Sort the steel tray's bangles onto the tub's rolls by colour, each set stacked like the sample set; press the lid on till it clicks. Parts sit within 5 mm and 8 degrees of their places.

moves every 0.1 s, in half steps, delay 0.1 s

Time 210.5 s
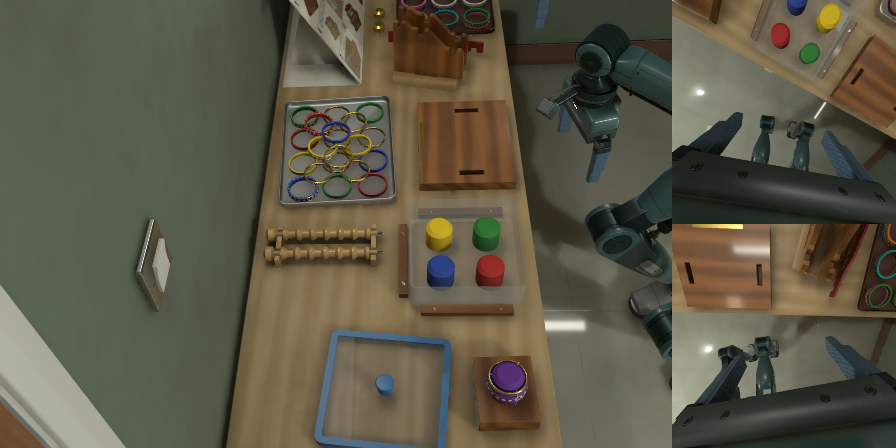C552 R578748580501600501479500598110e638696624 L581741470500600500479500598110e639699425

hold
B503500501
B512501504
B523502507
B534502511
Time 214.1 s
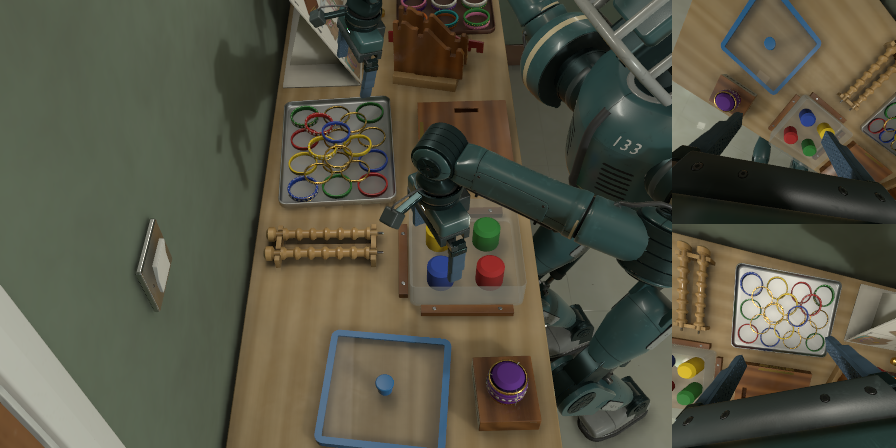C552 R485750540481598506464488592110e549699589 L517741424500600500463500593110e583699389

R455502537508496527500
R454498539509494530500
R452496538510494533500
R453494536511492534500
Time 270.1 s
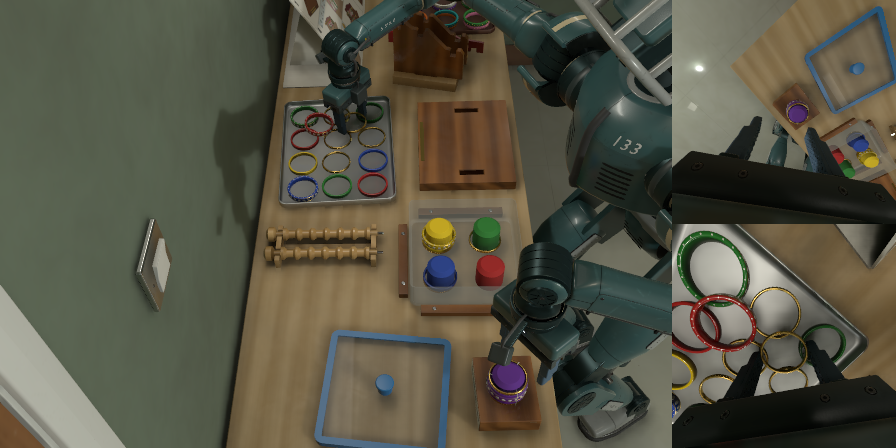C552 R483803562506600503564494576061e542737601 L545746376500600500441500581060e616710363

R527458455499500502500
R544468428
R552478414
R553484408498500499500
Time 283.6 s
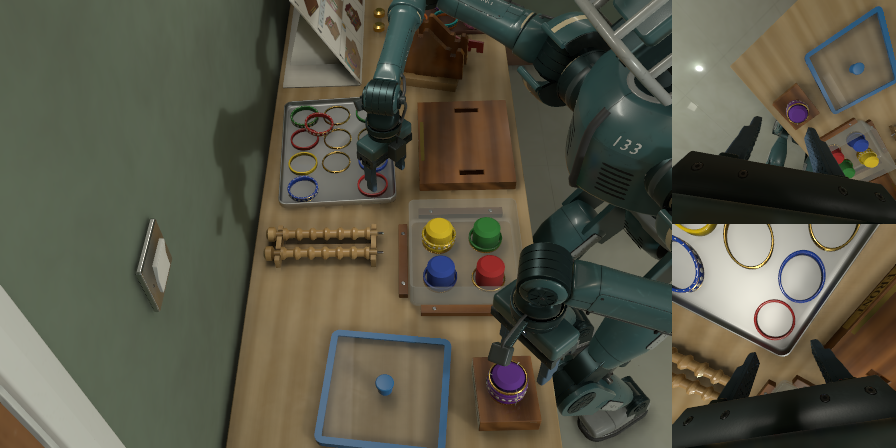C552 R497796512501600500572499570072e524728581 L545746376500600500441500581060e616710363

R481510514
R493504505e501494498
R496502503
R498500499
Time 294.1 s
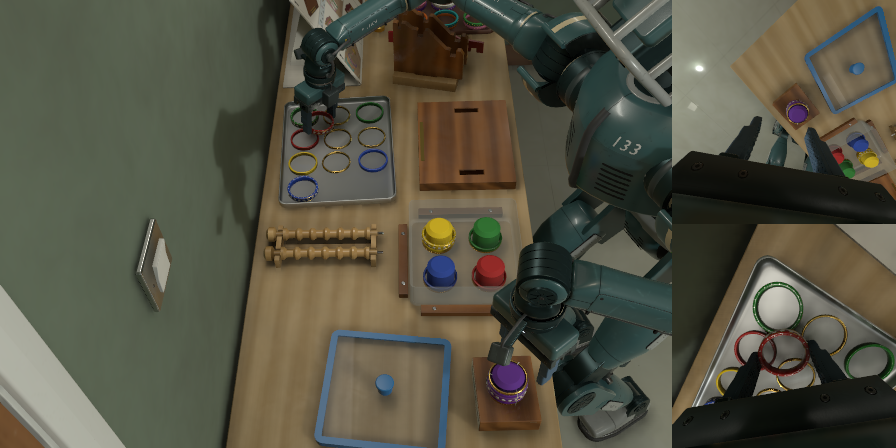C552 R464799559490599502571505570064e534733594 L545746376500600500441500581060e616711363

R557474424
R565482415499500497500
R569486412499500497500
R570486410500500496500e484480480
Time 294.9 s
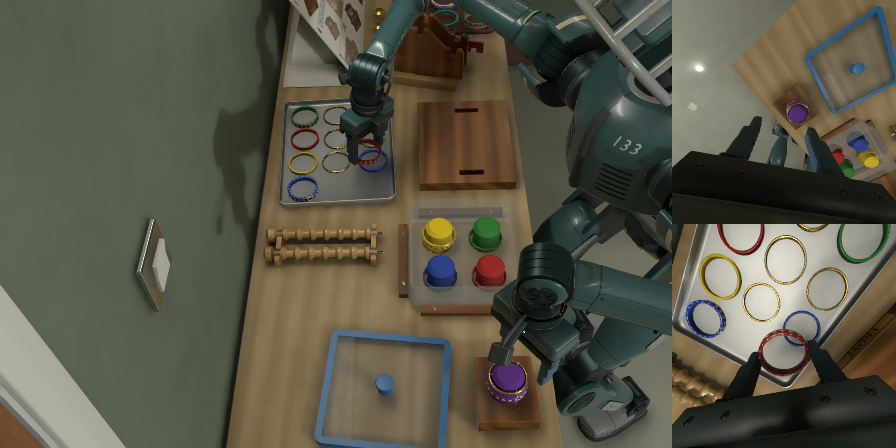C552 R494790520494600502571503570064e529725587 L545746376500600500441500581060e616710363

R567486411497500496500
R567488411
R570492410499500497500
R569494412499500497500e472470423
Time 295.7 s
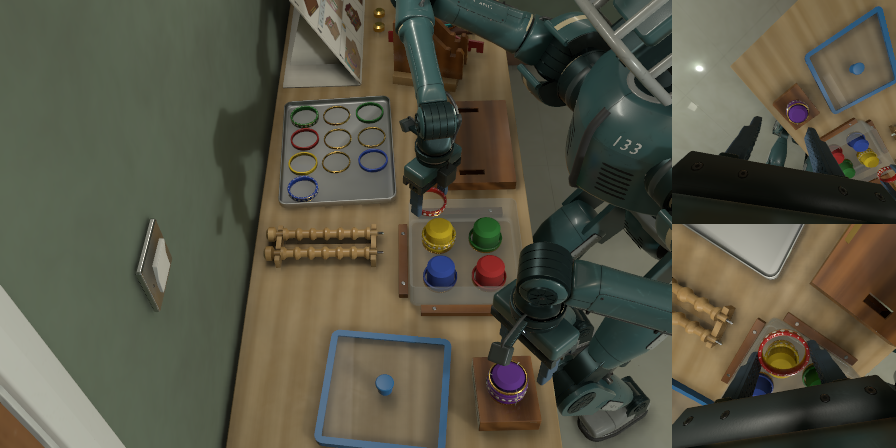C552 R522787483497600501572502570064e518714558 L545746376500600500441500581060e616710363

R569498412499498497500e496486400
R570498410499498497500e502490396
R566498413497500496500e509492400
R558504423497500496500
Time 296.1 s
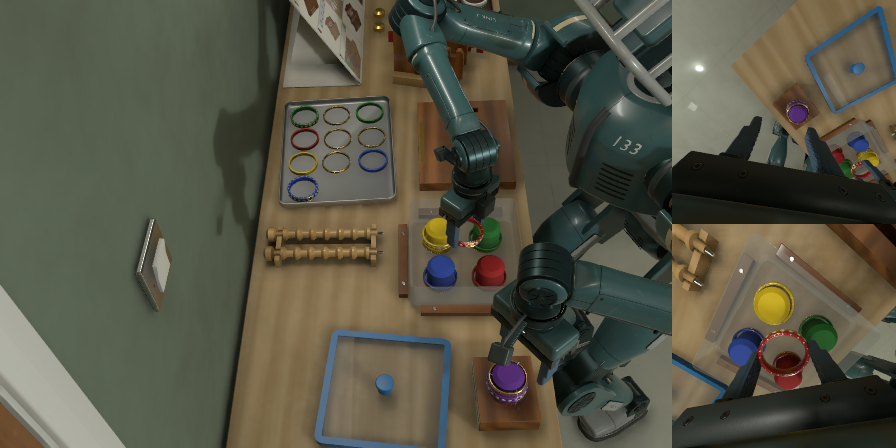C552 R537786464498600501571500570064e517711535 L545746376500600500441500581060e616710363

R551510437499500497500
R529512463
R510510485
R500508496
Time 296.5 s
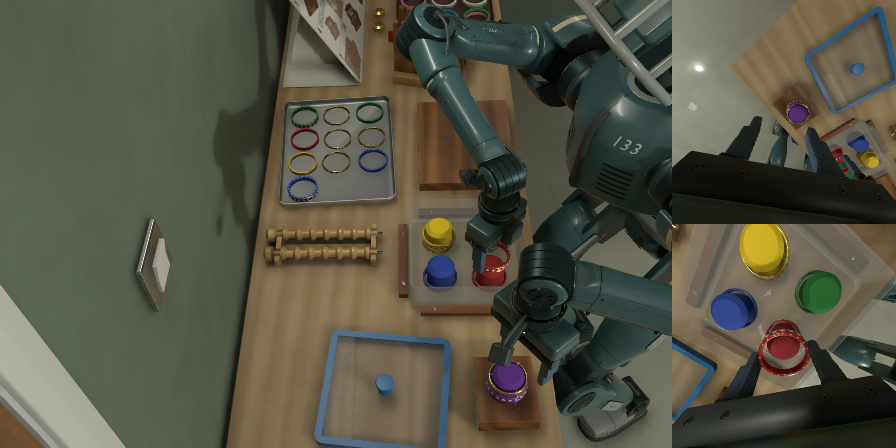C552 R546788452500600501571499570064e519711519 L545746376500600500441500581060e616710363

R498506499
hold
hold
hold
R499520502
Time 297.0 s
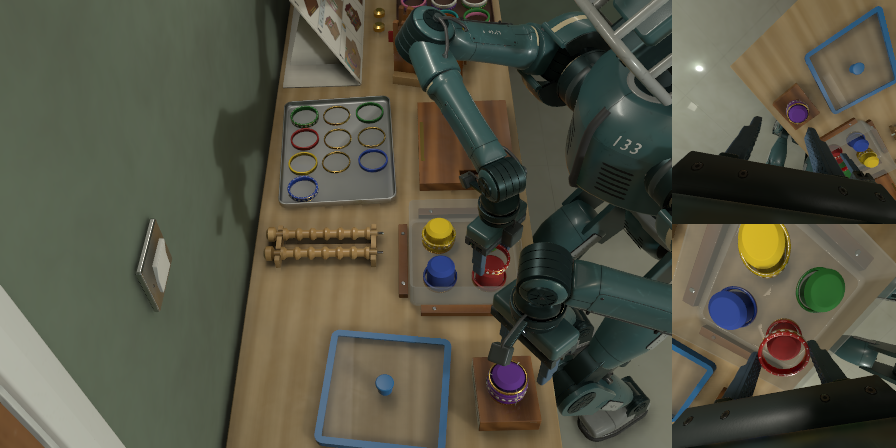C552 R546789452500600500571500570064e519712518 L545746376500600500441500581060e616710363

R499542502
R500552500
R500550500
R500532500
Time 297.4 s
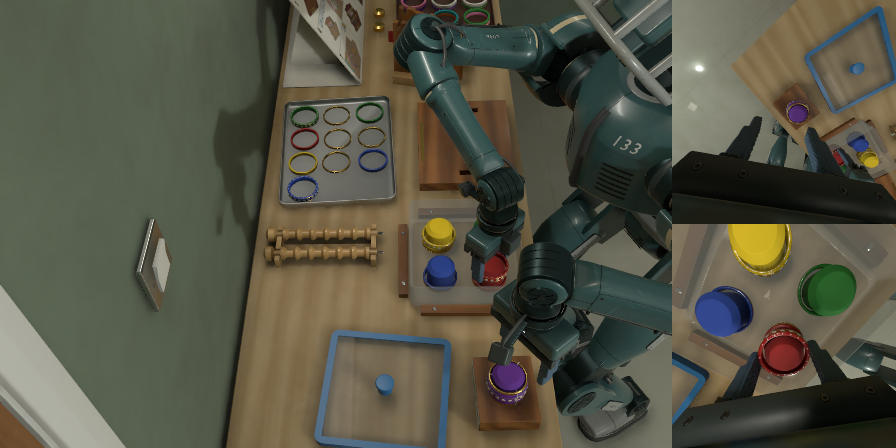C552 R546797452500600501571499570064e518716516 L545746376500600500441500581060e616710363

R500514500500500500510
R500504500500500500508
hold
hold
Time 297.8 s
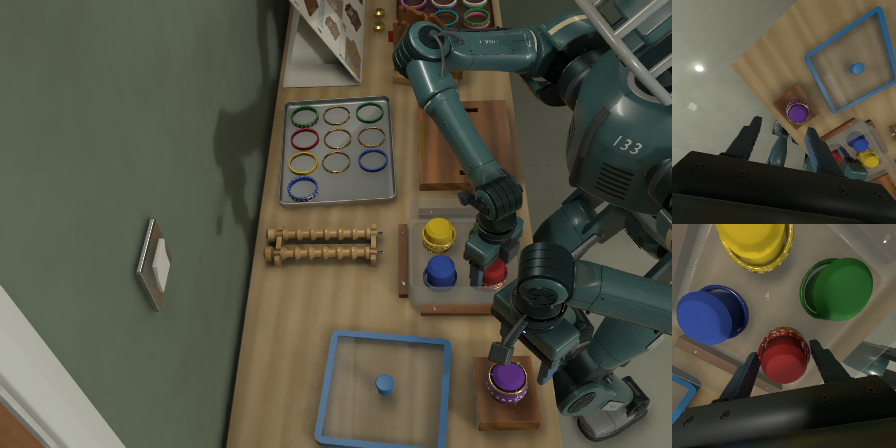C552 R546801452500600500571500570073e517718515 L545746376500600500441500581060e616710363

hold
hold
R500476500
R498450504
R481436517e504464539
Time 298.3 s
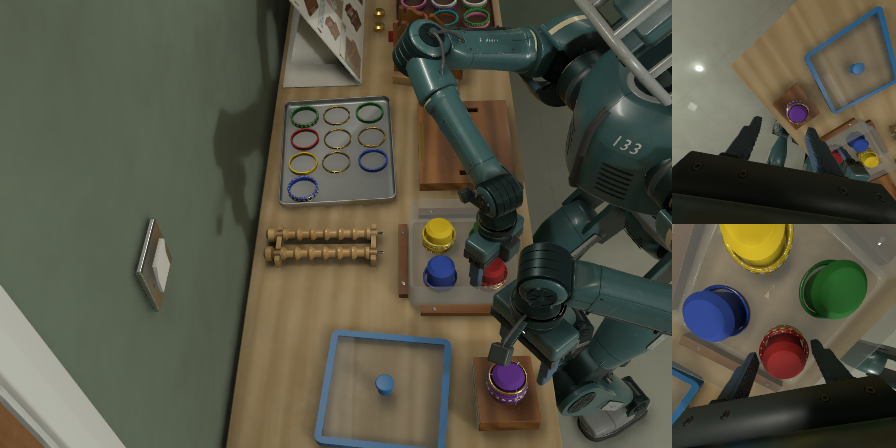C552 R546798452500600500571500570072e518717516 L545746376500600500441500581060e616710363

R461436533
R442458552500498500500
R428488565
R420502570
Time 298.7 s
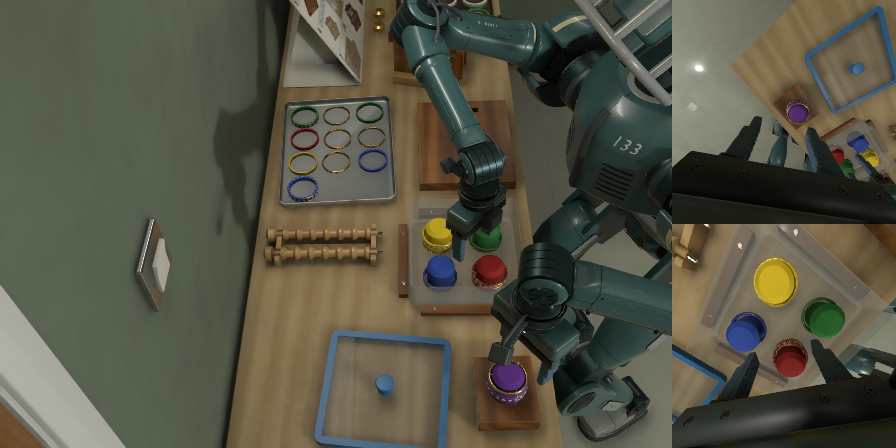C552 R536787461500600500571500571072e517712528 L545746376500600500441500581060e616710363

R420504570
R420502570500498500500e501512578
R421502569
R421502569
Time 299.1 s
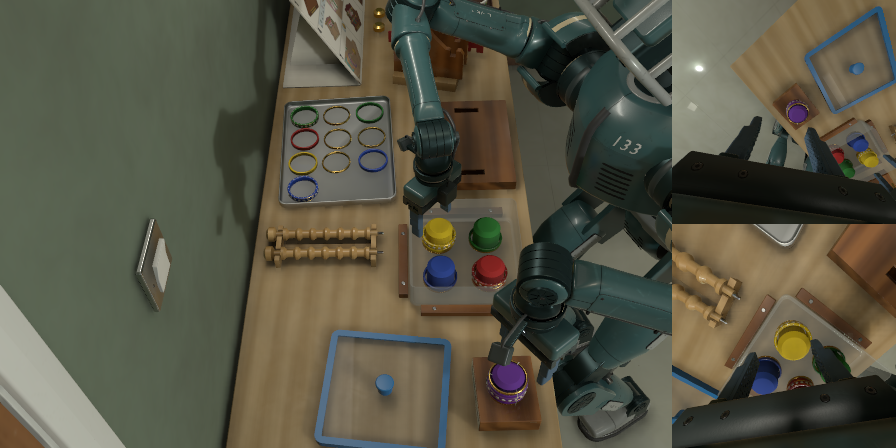C552 R518788477500600500570500571072e516715548 L545746376500600500441500581060e616710363

R423502570
R420504570502498501500
R420506570
R421510569e513514543
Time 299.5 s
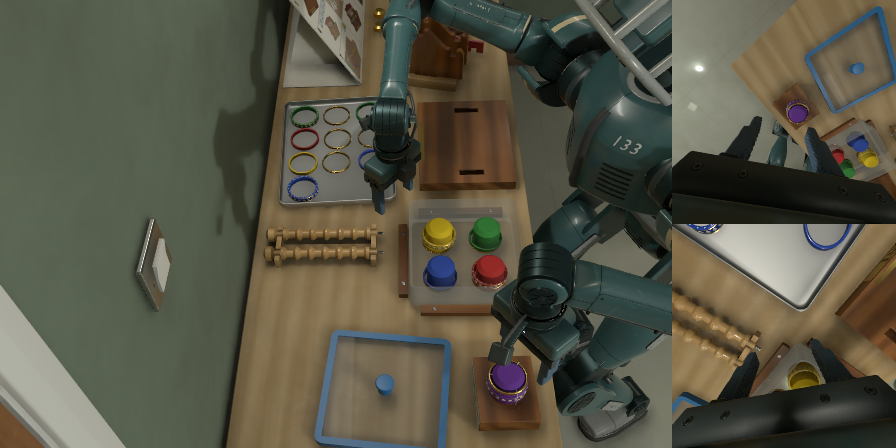C552 R501789492501600500569500572072e517720563 L545746376500600500441500581060e616710363

R424514568e512512536
R422514567501498503500
R421516569
R421518569
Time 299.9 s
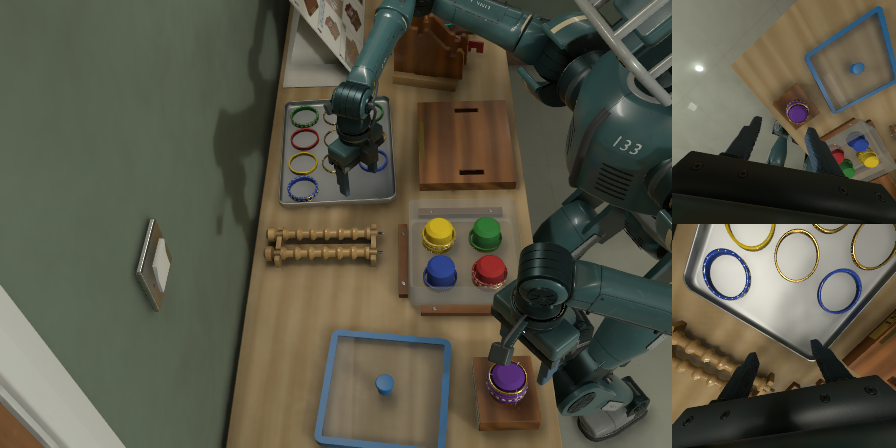C552 R484792507500600500569500573072e520724571 L545746376500600500441500581060e616710363

R424518568
R423516570500498500500
R424516568e496512498
R430514562e492508489
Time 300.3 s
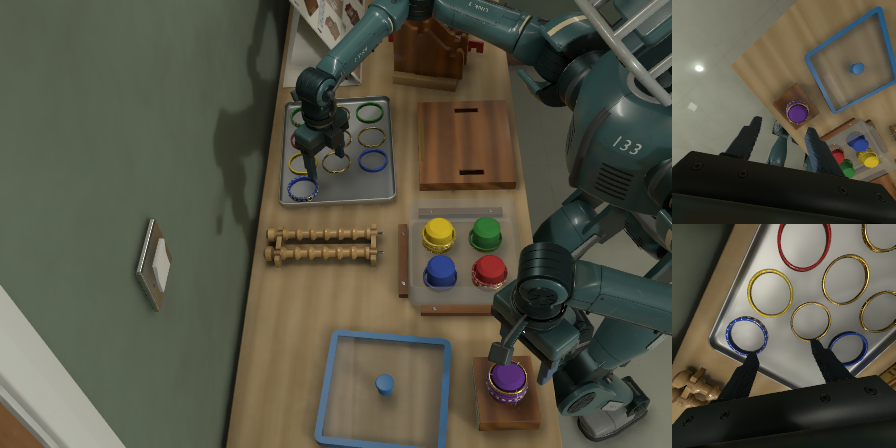C552 R467796523501600500568500573072e520729574 L545746376500600500441500581060e616710363

R441512550
R461510533
R479504518
R490500506
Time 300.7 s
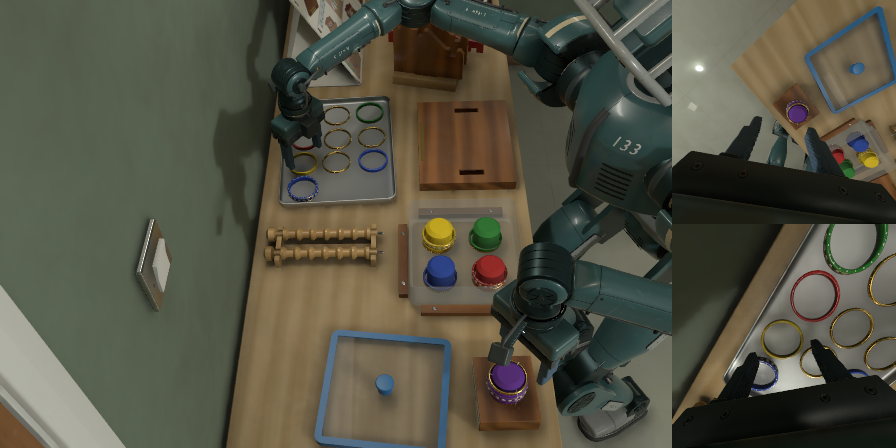C552 R456798533501600500568499573072e518731572 L545746376500600500441500581060e616711363

R496500503
hold
R500500500
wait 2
R500512500498494499500
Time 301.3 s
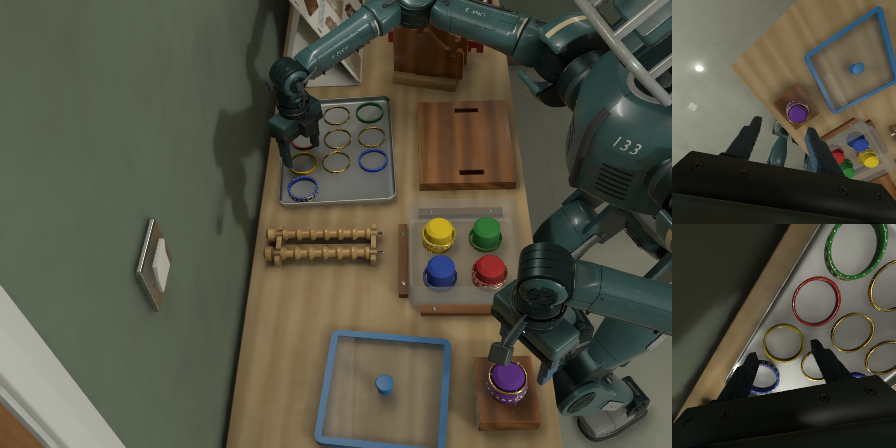C552 R455798533500600500568500573072e518731572 L545746376500600500441500581060e616710363

R500524500497490496500
R498530499499492497500
R498530499
R500522500
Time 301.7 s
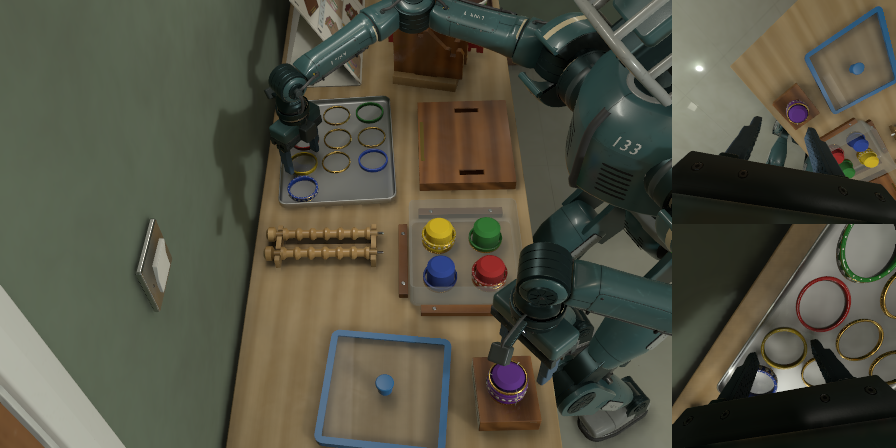C552 R455803533502600499564499577072e517733571 L545746376500600500441500581060e616710363

R502512501
R500504500
hold
R500500500
R500500500500500500487
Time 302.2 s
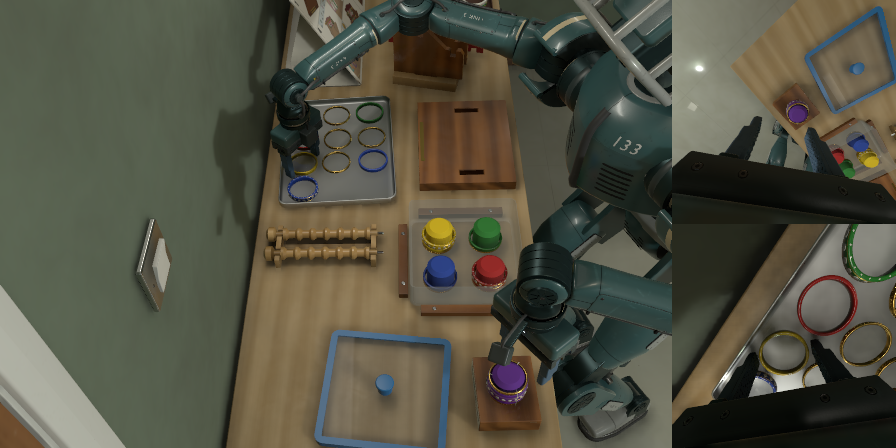C552 R455806533502600499564499577072e517735571 L545746376500600500441500581060e616710363

hold
hold
hold
R501496498
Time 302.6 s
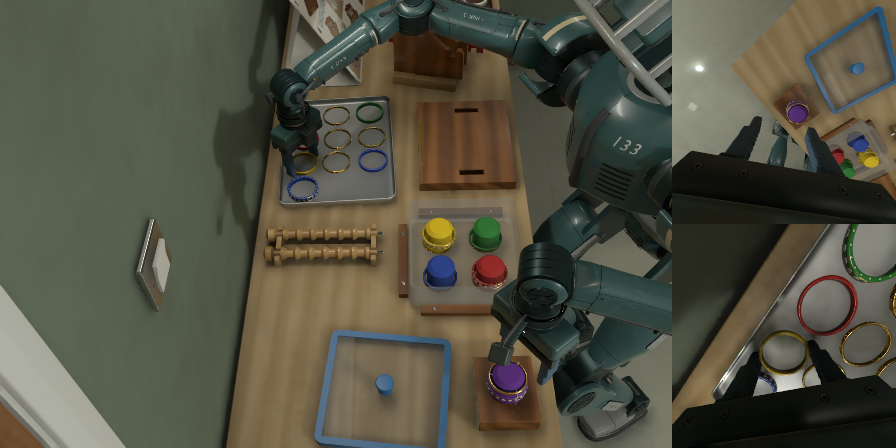C552 R455806533502600499564499577064e517735571 L545746376500600500441500581060e616710363

R507478495
R517458486
R541458467
R563466448
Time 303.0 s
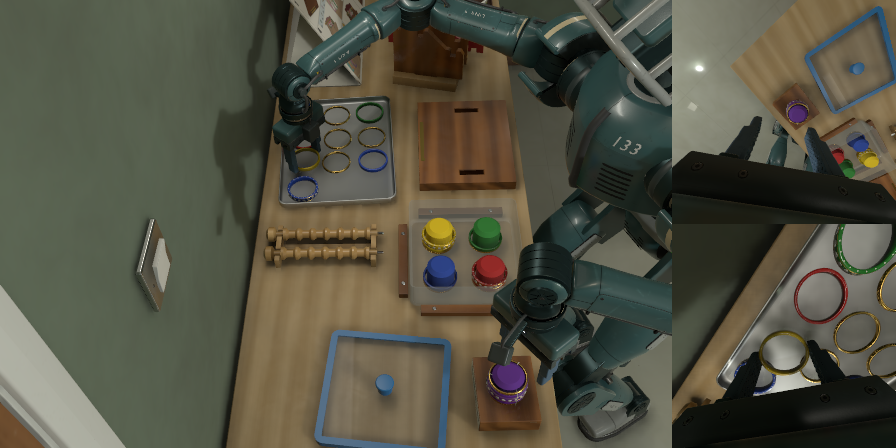C552 R459799529502600499564499577064e519731573 L545746376500600500441500581060e616710363

R575474438
R578478436e510476508
R581480435e504476497
R579480434500500500500e501480494
